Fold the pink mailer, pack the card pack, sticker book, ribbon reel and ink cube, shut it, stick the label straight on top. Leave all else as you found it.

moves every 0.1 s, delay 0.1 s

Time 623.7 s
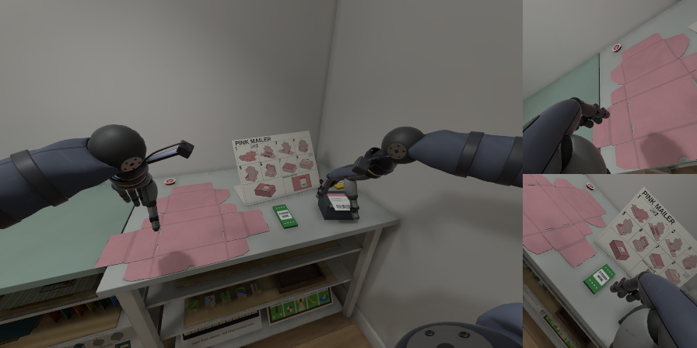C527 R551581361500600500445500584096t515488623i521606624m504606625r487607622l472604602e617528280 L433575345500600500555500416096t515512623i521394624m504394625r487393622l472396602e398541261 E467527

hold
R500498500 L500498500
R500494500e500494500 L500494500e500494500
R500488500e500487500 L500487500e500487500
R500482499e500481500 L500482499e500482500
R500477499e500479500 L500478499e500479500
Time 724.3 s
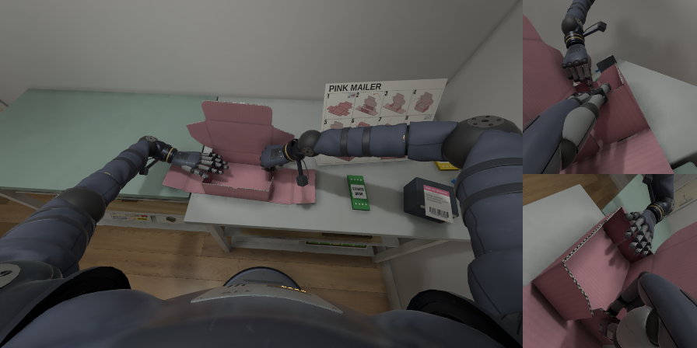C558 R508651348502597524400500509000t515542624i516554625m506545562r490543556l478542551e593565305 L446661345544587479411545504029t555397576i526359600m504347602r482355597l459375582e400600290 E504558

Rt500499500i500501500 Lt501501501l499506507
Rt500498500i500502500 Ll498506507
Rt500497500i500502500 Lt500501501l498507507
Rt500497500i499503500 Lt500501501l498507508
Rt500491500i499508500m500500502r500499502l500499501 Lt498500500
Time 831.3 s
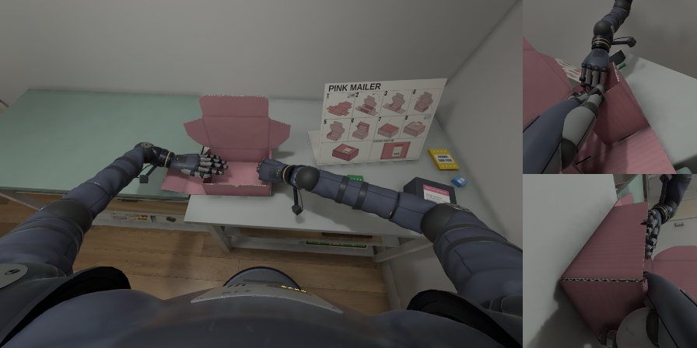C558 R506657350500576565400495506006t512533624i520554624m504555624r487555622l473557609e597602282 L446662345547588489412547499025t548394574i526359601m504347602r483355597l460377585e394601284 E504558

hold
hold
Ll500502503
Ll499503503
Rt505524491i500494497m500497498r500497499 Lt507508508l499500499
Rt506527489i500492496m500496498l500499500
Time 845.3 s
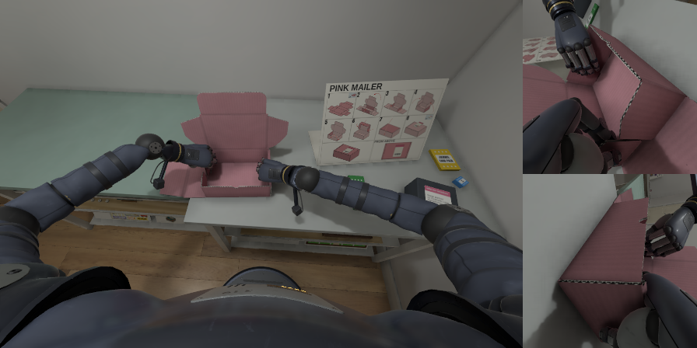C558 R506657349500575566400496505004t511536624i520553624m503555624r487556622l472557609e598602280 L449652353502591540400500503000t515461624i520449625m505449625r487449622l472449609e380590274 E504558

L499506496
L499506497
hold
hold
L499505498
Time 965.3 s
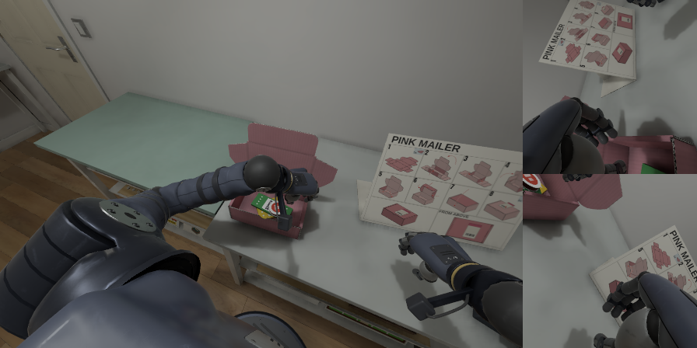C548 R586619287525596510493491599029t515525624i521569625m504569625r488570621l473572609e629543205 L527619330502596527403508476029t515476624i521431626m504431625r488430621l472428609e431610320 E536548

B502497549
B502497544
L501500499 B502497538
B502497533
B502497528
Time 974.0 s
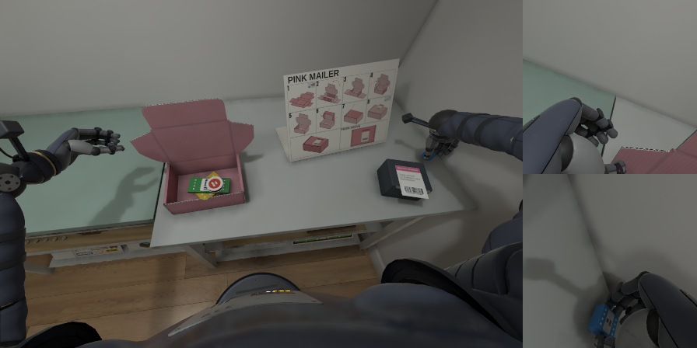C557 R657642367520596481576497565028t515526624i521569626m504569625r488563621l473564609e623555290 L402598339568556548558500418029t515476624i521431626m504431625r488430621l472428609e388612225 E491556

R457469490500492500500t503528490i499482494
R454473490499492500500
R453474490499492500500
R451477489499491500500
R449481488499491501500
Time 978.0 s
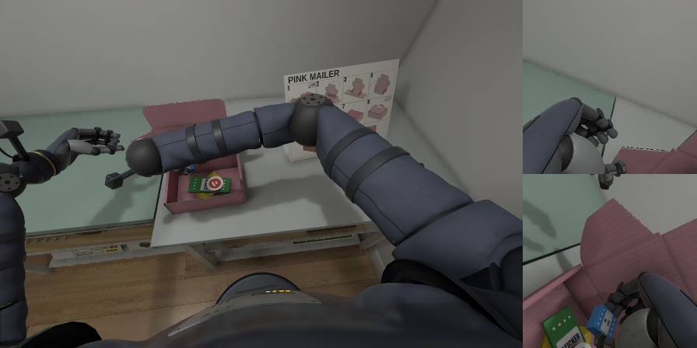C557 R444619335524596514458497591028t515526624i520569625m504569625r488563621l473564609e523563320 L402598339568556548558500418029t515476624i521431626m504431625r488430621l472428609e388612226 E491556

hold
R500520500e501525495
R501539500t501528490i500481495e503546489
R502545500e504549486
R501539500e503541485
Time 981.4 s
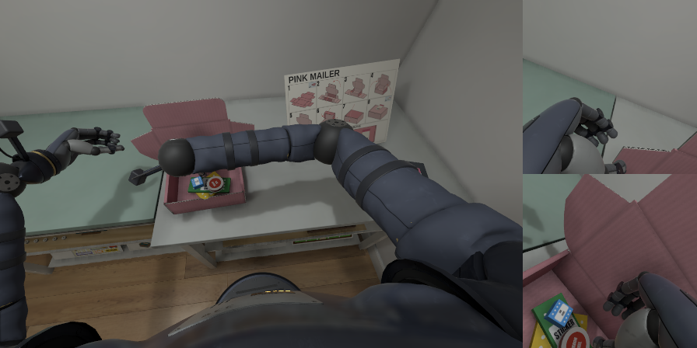C557 R457619335512599512463493593034t515522625i521570626m504572626r488572621l473576610e537578320 L402598339568556548558500418029t515476624i521431626m504431625r488430621l472428609e389612226 E491556

R558487501497508516500t500502500i500499500m500498500l500498500
R556487500497507515500t500505499i500497499m500498499l500499500
R555488501498507515500t500498500i500502500m500499500
R554488502498508516500t500498500
R546488506497508516500
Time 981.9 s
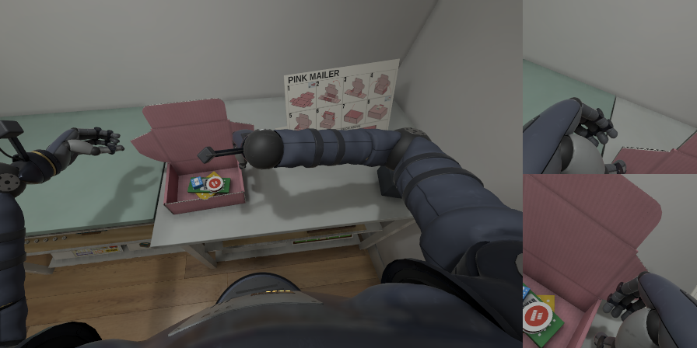C557 R487611336483598509479487597028t515526624i521568625m504569625r488570621l472572610e576581318 L402598339568556548558500418029t515476624i521431626m504431625r488430621l472428609e388612226 E491556

R534489509496508516500
R521490512496507517500
R513491514498508517500
R509492515499508517500
R506493516499508517500
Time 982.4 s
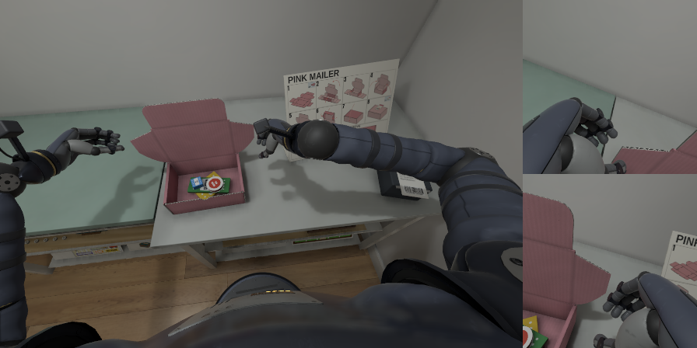C557 R500605342454588509498489599030t515524624i521570625m504569625r488570621l472572610e601582304 L402598339568556548558500418029t515476624i521431626m504431625r488430621l472428609e388612226 E491556

R504493517499508517500
R502493517499509517500
R502493517498509517500
R501493517498508517500
R501493517499508517500
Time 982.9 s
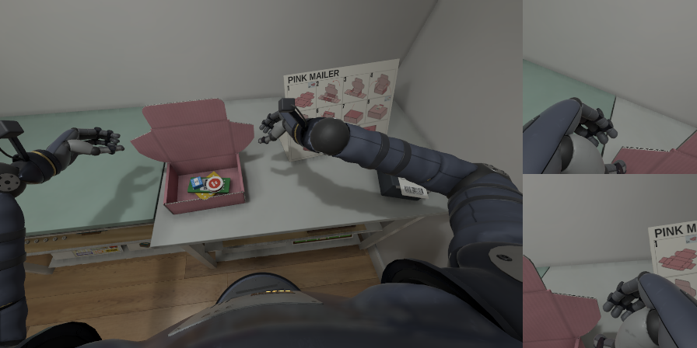C557 R501601351430570516516494598030t515524624i521570625m504569625r488570621l472572610e606586298 L402598339568556548558500418029t515476624i521431626m504431625r488430621l472428609e388612226 E491556

R501494516499507516500
R501496510499505510500
hold
R500500500500500501500
hold
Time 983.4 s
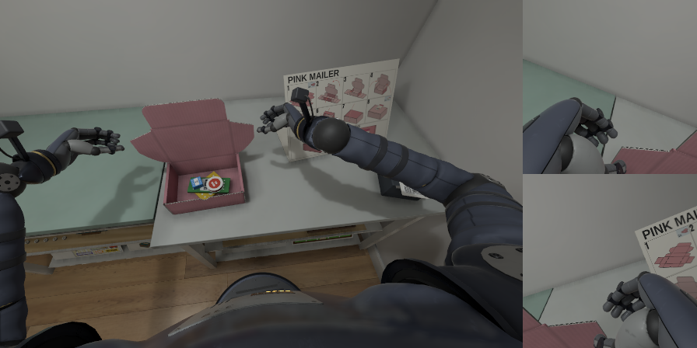C557 R501598357420556521525500597030t515524624i521570625m504569625r488570621l472572610e606590294 L402598339568556548558500418029t515476624i521431626m504431625r488430621l472428609e388612226 E491556

R500500500
R498501500 L502501501
R487508503e489506507 L511508507
R477516507 L520516513500499500500
R476516508 L519516514
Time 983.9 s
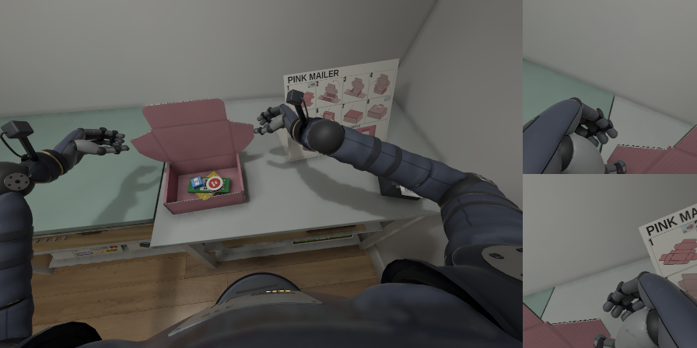C557 R497600358420556521525500597030t515524624i521570625m504569625r488570621l472572610e604591296 L405600341567556548558500418029t515476624i521431626m504431625r488430621l472428609e389612227 E491556

R483512505 L514512511
R492505502 L507505505
R498501500 L503501500
hold
Rt500503500i500497500m500496500r500497500l500496500 Lt500496500i500506500m500503501r500504500l500504500
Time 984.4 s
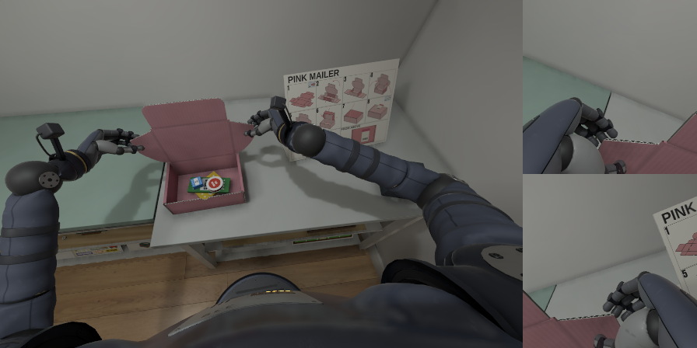C557 R491604360420556521525500597030t515524624i521570625m504569625r488570621l472572610e597596298 L411605345567556548559500419029t515476624i521431626m504431625r488430621l472428609e393616230 E491556

Rt500504500i500496500r500496500l500495500 Lt500495500i500507500m500504501l500505500
Rt500504500i500496500m500495500r500496500l500495500 Lt500495500i500507499m500505500r500505500l500505500
Rt500504500i500496500m500495500r500496500l500494500 Lt500496500i500507500m500506500r500505500l500505500
Rt500503500i500496500m500496500r500496500l500494500 Lt500496500i500506500m500506500r500505500l500506500
Rt500503500i500496500m500495500r500496500l500494500 Lt500496500i500506500m500506500r499500500l500506500
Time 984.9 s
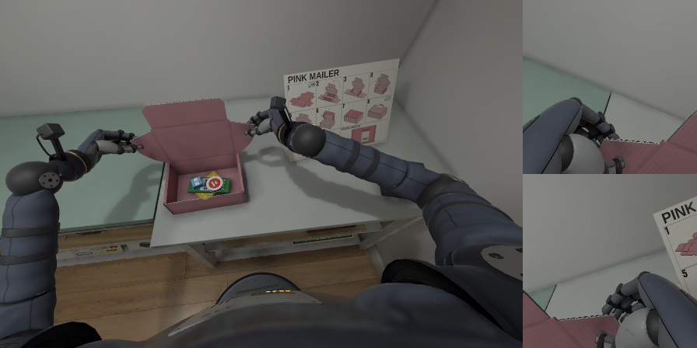C557 R491604360420556521525500597019t515530624i521564625m504562625r488564621l472564610e597596298 L411605345567556549559500419015t515469624i521441626m504438626r488436622l472435609e393616230 E491556

Rt500503500i500496500m500495500r500496500l500494500 Lt500496500i500507500m500506500r500498500l500506500
Rt500504500i500496500m500495500r500496500l500494500 Lt499496500i500506500m500506500r500498500l500506500
Rt500504500i500495500m500495500r500496500l500494500 Lt499495500m500500499l500506500
Rt500504500i500495500m500495500r500496500 Lt500495500l500505500
Rt500504500i500495500m500495500r500496500 Lt501496499i500505499m500503499r500501500l500507500
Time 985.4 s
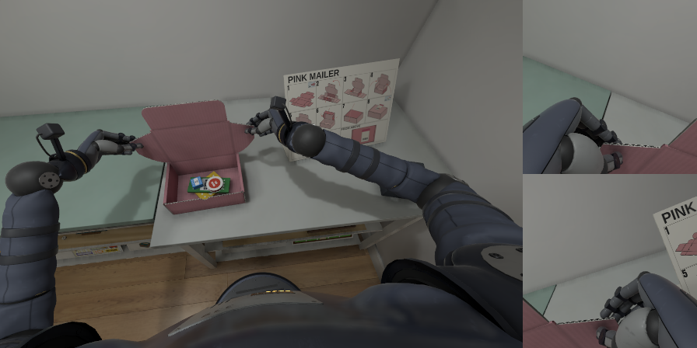C557 R491604360420556521525500597007t515534624i521557625m504555625r488558621l472554610e597596298 L410605345567556548559500419003t515464625i521448626m504443625r488435622l472445610e393616230 E491556

Rt500499500i500495500m500500499r500501500 Lt501492497i499508497m500506499
Rt500502499i500497500m500499499r499500500l500498500 Lt502487495i499511496m501507499r500502499
Rt500508498i500498499m500497499r500499500l500497500 Lt502486495i499509497
Rt501513497i500497498m500495499 Lt502485494
Rt501515495i500496497m500494497r501497499 L500499500
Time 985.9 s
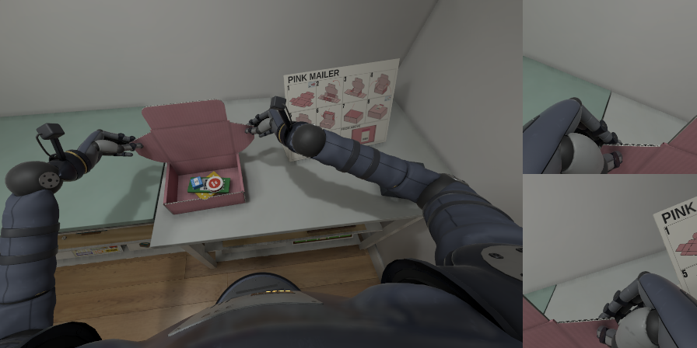C557 R491604360420556521525500597002t515536624i521552625m504554626r487558622l472551610e597596298 L411605345567556548558500419000t515464624i522451625m504447625r488437621l472451610e393616230 E491556

R500500498500501500500i500496498r500496498 L500499499500498500500t502485495
R500500492500506500500i500495499m500493497l500499500 L503500493500493500500
R500500485500512500500i500495499r500497499 L506500486500488500500
R498500481500515500500m501493497r501498499 L510499483500486500500
R495500481500515500500e476518498 L512499485501486500500
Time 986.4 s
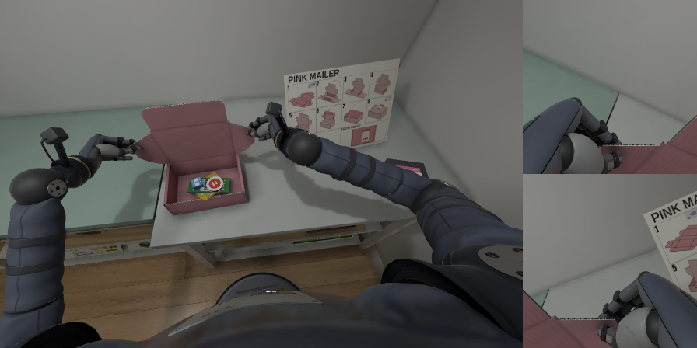C557 R491604356423556530536499593000t515538624i521551625m503554626r487557621l472550610e595599297 L412604341561556556568500427000t515463624i522451625m505447626r488437621l472451610e397618227 E491556

R491500482500514501500e471517500 L515500487501486500500
R488500483499514501500e465519501 L518501489500486500500
R486499483499515500500t503511497i499494497r500499500e460519501 L519501491500486500500
R484500485500515500500e457516501 L520500493500486500500
R483500487500514500500i499491496m500495498e456513501 L521500495500486500500
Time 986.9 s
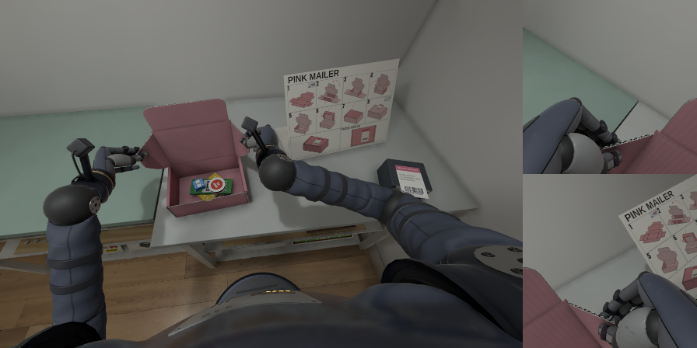C557 R487604348434556550561500580000t516539624i521553625m504552625r488555621l472550610e579609296 L418605335543556571585501448000t515462624i522450626m505448625r488437621l472451610e414627224 E491556

R482500489500514500500e455510501 L521500497500486499500e533509508
R480500492500514500500t500512496i499492497m500498499e454507501 L521500500500486499500e523505510
R479501493500513500500e457504500 L520500502500487500500e517503512
R485501496500508500500 L514500502500493500500e510502509
Rt498512496 Le504500504
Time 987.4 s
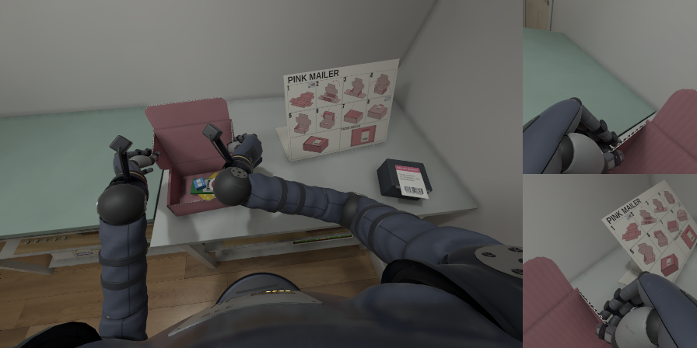C557 R480604344450556566580499561002t518538624i521556626m504553625r488555621l472550610e556614297 L426604334523556580596500472000t517463624i522447626m505449624r488437621l472451610e430631228 E491556

hold
R497501499
R497501498500497501500t496511496i500489496 L504501501500501500500
R502504495503496503500 L507504497504500499500e495499488
R507508492506496505500 L510507492507499497500e489498475
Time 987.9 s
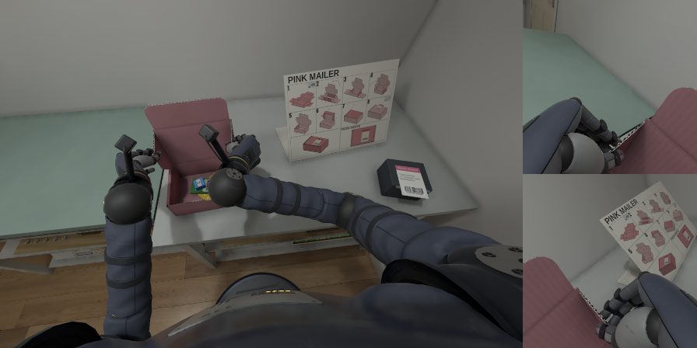C557 R480604344450555567580500560001t518538624i521556626m504553625r488555621l472550610e554614296 L427604334522555581596501474000t517463624i522447626m505449624r488437621l472451610e431631228 E491556

R506511489507496506500e521512482 L509510490509500497500e486496468
R502513489507497506500e515517474 L507512491509501497500t499487496m500502499e491496466
R500515490507498506500e511518471 L505515492509502497500
R499517492507498506500e511515471 L505517493509502497500
R499520493507498506500 L505518494508502497500e501493470
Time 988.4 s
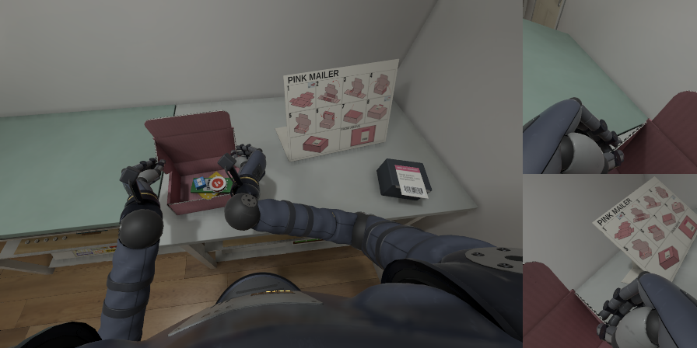C557 R482609339443537573579499562001t516538624i522555625m504553626r488555621l472550610e563622284 L429609329522537590597501476000t517463625i522447626m505449625r488437621l472451610e428629210 E491556

R499521494507498506500 L505520496508502497500e503494473
R498522496506498506500 L504521497509502497500e509495476
R498521497506498506500 L504521497509501497500e508495480
R498522497506498506500 L504520497508501497500e505495485
R498521497506498505500 L504520499507502497500e504496489
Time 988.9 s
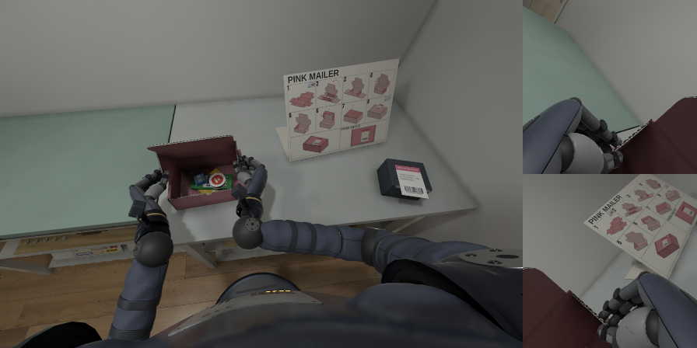C557 R483617336440522577579500562001t514538624i522554625m504554626r488555621l472550610e568624278 L430617326524522595597501476001t515464625i522447626m504448625r488437621l472451610e431626199 E491556

R498514498504499503500 L503514500504502498500e502497494
R497507499t501511496i498490496m501494497 Le499499498
R497504500499498500500
hold
Rt502516495i499487495m500492497r500499500l497500500 Lt502489496i498509497m500503498
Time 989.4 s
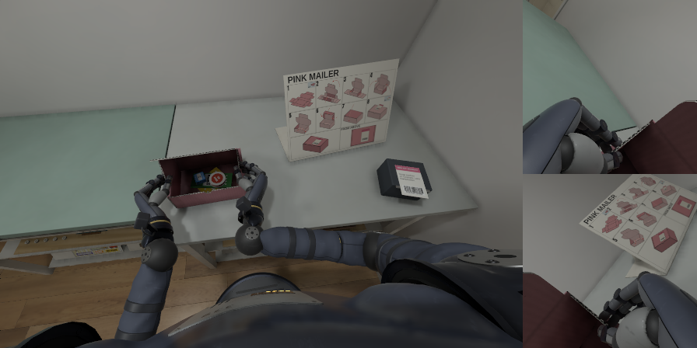C557 R483621335439515578579500562002t514537624i521554625m505554626r488555621l474549609e570625276 L430620325524515596597500475001t514464625i522447626m504448625r488437621l472451609e433625195 E491556

Rt504526489i499482492m500490496r500498499l496500500 L502501501500501500500t501496499i499503499m500501499
Rt505531485i499480490m500488494r500497499 L500500500500500500500t500501500i500499500m500499500r500499500l500499500
L500500500t500502500i501498501m500497501r500497500l500497500
R496503500l496501500 Lt500503500i501493502m500496501r500496500l500496500
Ri501481491m502488494 Lt500503499i500493501m500495500r500495500l499495500
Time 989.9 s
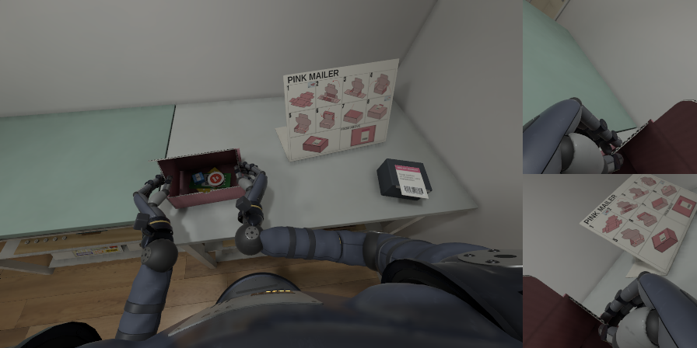C557 R483621335439515578579499562000t514539624i519553624m503554626r488552620l473549609e570625276 L429620325524515596597500476006t514467625i523445627m504446625r488435621l472449609e434625195 E491556

Lt501508499i500487498m500490499r500490501l499486500
Lt501505500i499488498m500491500r500493501l500488500
Lt501502500i499488497m500491500r500498500
Li499499499r500503500l501495500
L500501498t500499500i499504500r500505500
